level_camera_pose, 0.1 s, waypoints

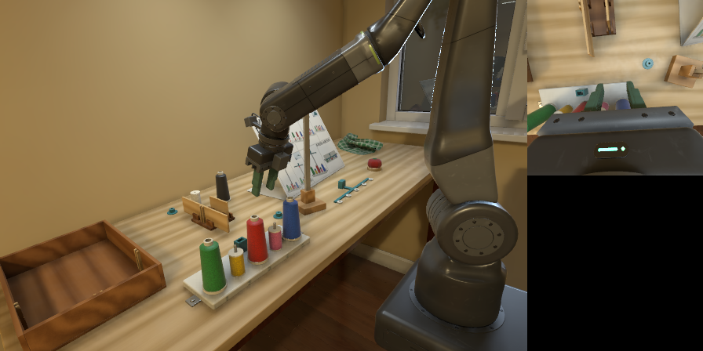R -20 280 714, -23 95 22, 70 1 71, 41. Base. Camera 419, -2 33 94, 100 7 0
R495570428477595522570501571041 B500500500

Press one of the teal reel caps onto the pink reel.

R496573434473592527570500572041
